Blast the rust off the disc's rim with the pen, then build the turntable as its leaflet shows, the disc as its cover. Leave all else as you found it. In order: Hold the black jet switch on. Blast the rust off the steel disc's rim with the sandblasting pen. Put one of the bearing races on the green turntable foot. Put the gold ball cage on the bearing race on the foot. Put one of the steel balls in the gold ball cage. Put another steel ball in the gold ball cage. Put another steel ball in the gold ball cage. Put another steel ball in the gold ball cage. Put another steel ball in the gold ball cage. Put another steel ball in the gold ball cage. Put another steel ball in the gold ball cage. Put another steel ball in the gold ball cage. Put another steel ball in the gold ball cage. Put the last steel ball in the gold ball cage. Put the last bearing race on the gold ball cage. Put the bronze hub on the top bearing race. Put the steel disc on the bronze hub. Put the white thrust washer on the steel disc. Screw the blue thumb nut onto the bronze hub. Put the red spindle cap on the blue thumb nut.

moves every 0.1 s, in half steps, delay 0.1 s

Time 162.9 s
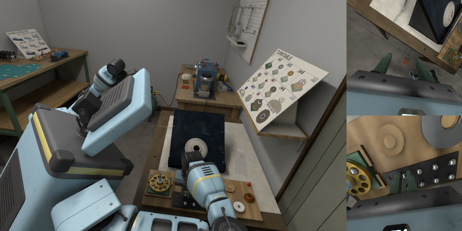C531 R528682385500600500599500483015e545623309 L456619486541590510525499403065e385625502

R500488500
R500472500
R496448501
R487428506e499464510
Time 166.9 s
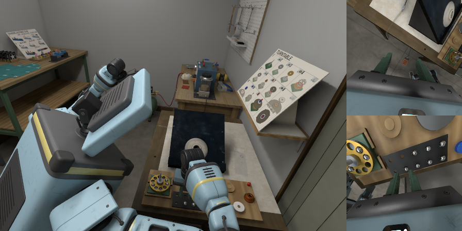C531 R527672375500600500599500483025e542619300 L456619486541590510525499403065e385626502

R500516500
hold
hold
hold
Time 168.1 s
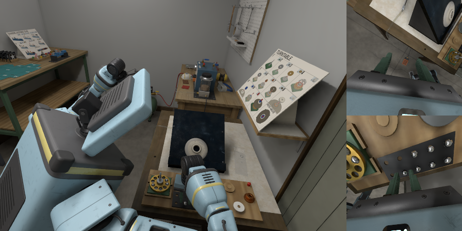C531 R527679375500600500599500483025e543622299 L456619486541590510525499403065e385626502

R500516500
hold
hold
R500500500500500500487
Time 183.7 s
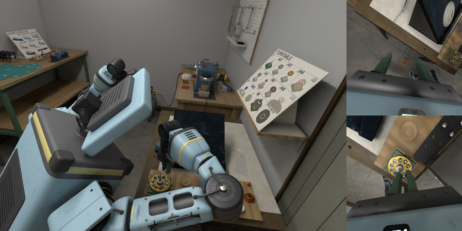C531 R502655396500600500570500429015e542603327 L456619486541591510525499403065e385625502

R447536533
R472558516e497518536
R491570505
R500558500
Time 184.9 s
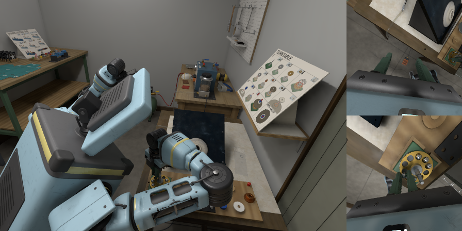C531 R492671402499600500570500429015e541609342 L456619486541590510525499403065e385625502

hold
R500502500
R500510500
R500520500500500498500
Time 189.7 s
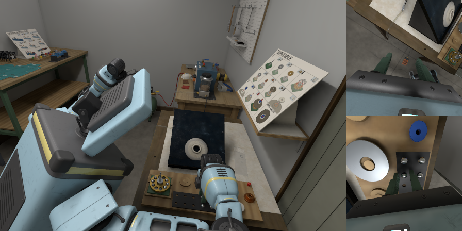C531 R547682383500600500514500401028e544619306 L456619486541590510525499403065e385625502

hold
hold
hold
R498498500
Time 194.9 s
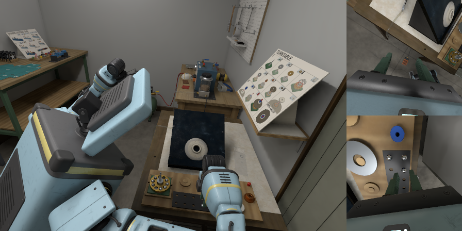C531 R546674373500600500515500401028e541617296 L456619486541590510525499403065e385625502

hold
hold
hold
hold
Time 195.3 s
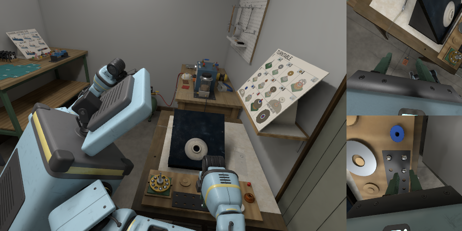C531 R546675373500600500515500401028e541617296 L456619486541591510525499403065e385625502

hold
hold
hold
hold
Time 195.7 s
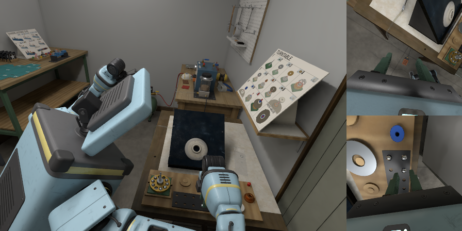C531 R546675373500600500515500401028e541617296 L456619486541590510525499403065e385625502

R500516500
R500532500502500502500
R500536500
R500528500
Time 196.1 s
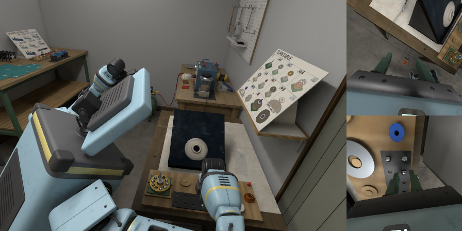C531 R546679373499600500515500401028e541618296 L456619486541590510525499403065e385625502

hold
R500504500
R500500500
R500500500500500500485
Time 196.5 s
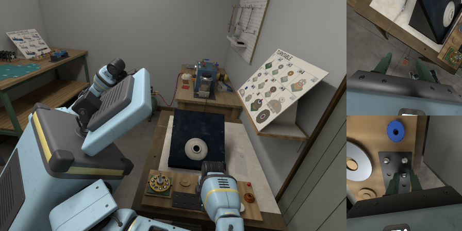C531 R546682373499600500515501401028e541620296 L456619486541590510525499403065e385625502

hold
hold
hold
hold
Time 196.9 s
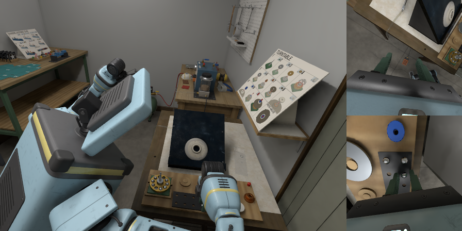C531 R546682373499600500515501401028e541620296 L456619486541590510525499403065e385625502

hold
hold
hold
R498492502
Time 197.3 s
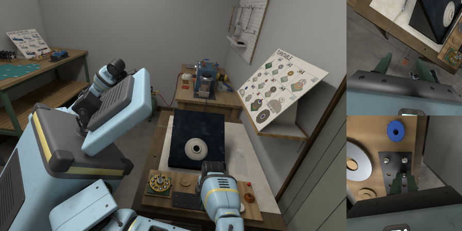C531 R546682373499600500515501401015e541620296 L456619486541590510525499403065e385625502

R494478503
R487454508
R480428513
R473412519e499458520
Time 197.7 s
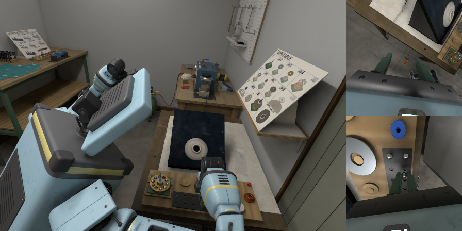C531 R545677374500600501515501401015e541618297 L456619486541591510525499403065e385625502

R464408526
R451424534
R434450544
R420472552
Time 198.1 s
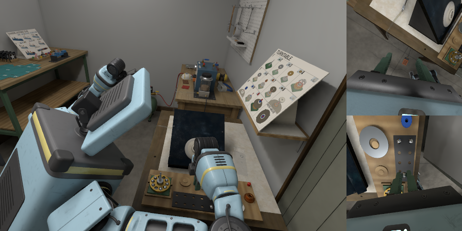C531 R535657380500600500515501401015e541610302 L456619486541590510525499403065e385625502

R414488555e503470571
R412496557e500472575
R412500557e495472582
R414500557
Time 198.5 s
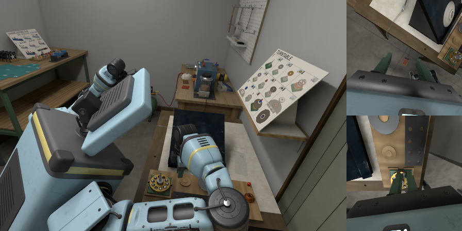C531 R516655392500600500515500401015e542604317 L456619486541591510525499403065e385625502

R416500555
R427512547
R447534535
R469554520
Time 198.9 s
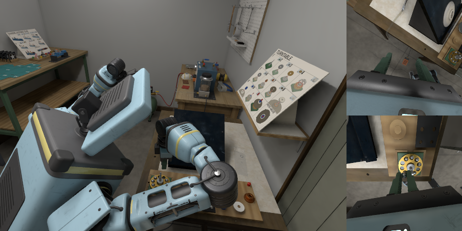C531 R500657403500600500515500401015e540600335 L456619486541591510525499403065e385625502

R489566507e504524519
R498560500
R500542500
R500522500
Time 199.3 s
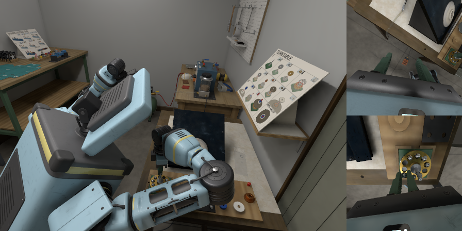C531 R497668405500600500514500401015e540604341 L456619486541591510525499403065e385625502

R500508500
hold
hold
hold
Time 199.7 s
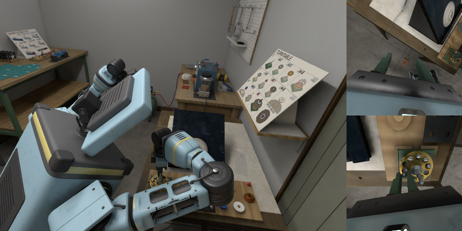C531 R497671405499600500515500401015e541606341 L456619486541590510525499403065e385625502

hold
hold
hold
R500510500
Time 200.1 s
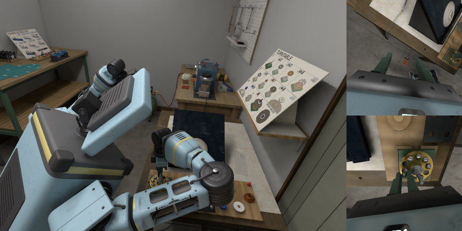C531 R497671405499600500515500401015e541606341 L456619486541590510525499403065e385625502

R500520500498500498500
R500524500
R500520500500500500504
R500512500
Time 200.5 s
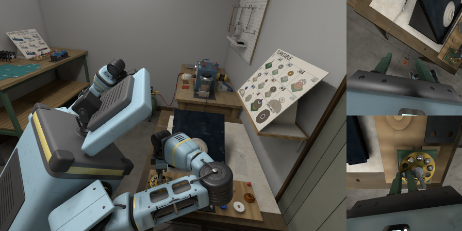C531 R497675405500600500515500401015e541607342 L456619486541590510525499403065e385625502

R500506498
hold
R500500498
R500486498
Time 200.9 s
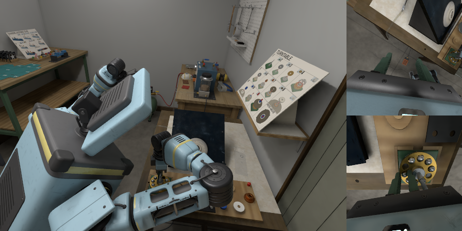C531 R497676405500600500515500401018e541608342 L456619486541590510525499403065e385625502

R500466498
R500432500
R502412498e490452485
R515418494500504500500
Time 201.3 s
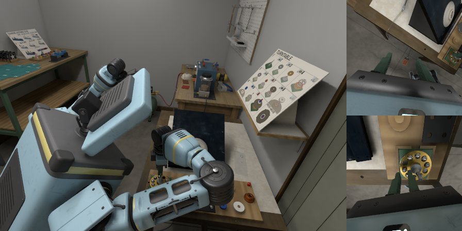C531 R497666405500600500515500401019e540605341 L456619486541590510525499403065e385625502

R532440488500508500503
R561468478498516500500
R587490467498522500500
R598500461500526500500
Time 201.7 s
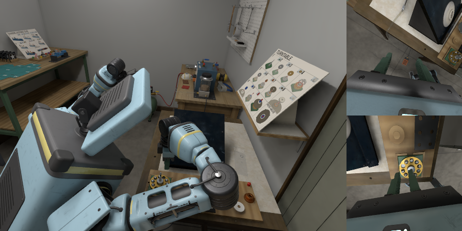C531 R504655402500600500508500400022e540599334 L456619486541590510525499403065e385625502

R600500461500526500503e508514428
R602500461500526500500e503510436
R602500461500526498500
R600506461500526498500
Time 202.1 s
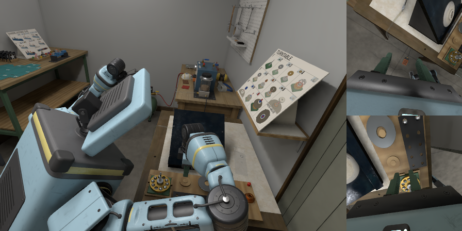C531 R529655393500600500486500401025e542603318 L456619486541590510525499403065e385625502

R598516463498524500500
R587538467498518500500
R574562472500510498503
R556574477500504498500e503528480
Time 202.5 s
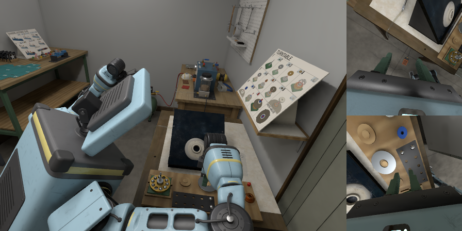C531 R548660385499600500471499404025e543608309 L456619486541590510525499403065e385625502

R538570485
R523550491
R513532494
R506514499
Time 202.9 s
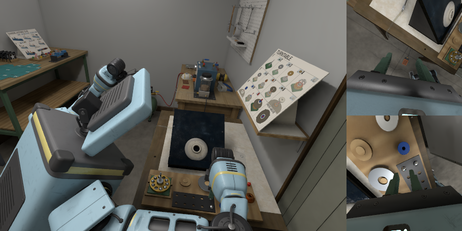C531 R556673382500600500470500404028e543614306 L456619486541591510525499403065e385625502

R502504500
hold
hold
hold
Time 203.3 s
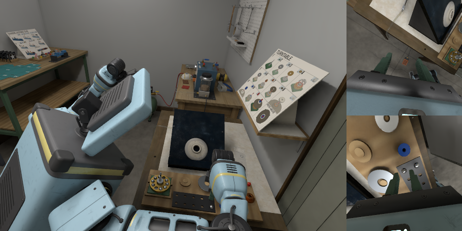C531 R557674382500600500470500404028e543615306 L456619486541590510525499403065e385625502

hold
hold
hold
R500508500
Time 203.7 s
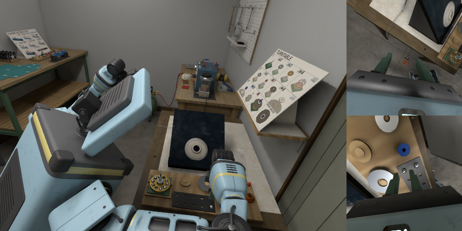C531 R557674382500600500470500404028e543615306 L456619486541590510525499403065e385625502

R500516500500502500500
R500526500
R498532500
R498528500
